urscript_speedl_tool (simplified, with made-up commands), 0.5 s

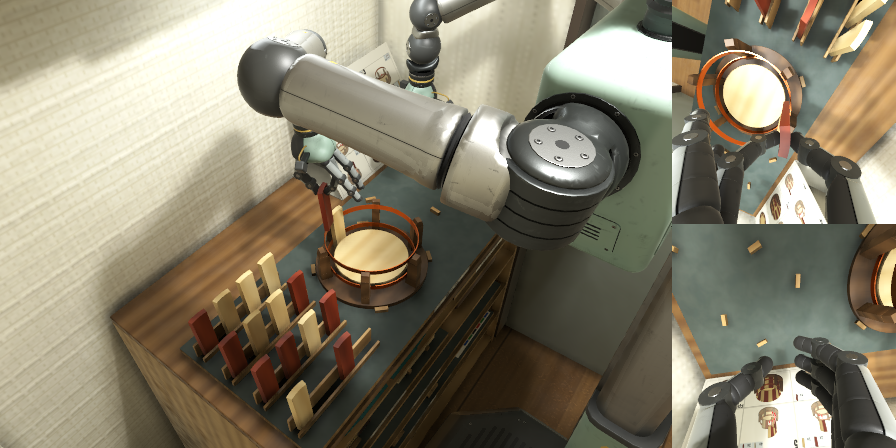R 167 752 1120, 0 100 0, -69 0 -72, 24, tips 0 -22 145, 23 20 146, 0 20 146, -23 20 146. L -68 715 875, 11 99 -4, -95 12 29, 5, tips 0 14 144, 23 -87 141, 0 -9 146, -23 -78 145. Base. Camera 951, -4 68 73, 100 5 0

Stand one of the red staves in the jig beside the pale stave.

right: speedl(in_tool([0.000, 0.000, 0.000, 0.00, 0.00, 0.00]), a=5)
right: rq_move(206)
right: set_thumb([0.000, 0.000, 0.000])
right: set_index([0.000, 0.000, 0.000])
right: set_middle([0.000, 0.000, 0.000])
right: set_ring([0.000, 0.000, 0.000])
left: speedl(in_tool([-0.002, 0.004, 0.129, 0.00, 0.00, 0.00]), a=5)
left: rq_move(255)
left: set_thumb([0.000, 0.000, 0.000])
left: set_index([0.000, 0.000, 0.000])
left: set_middle([0.000, 0.000, 0.000])
left: set_ring([0.000, 0.000, 0.000])
set_base([0.000, 0.000, 0.000])
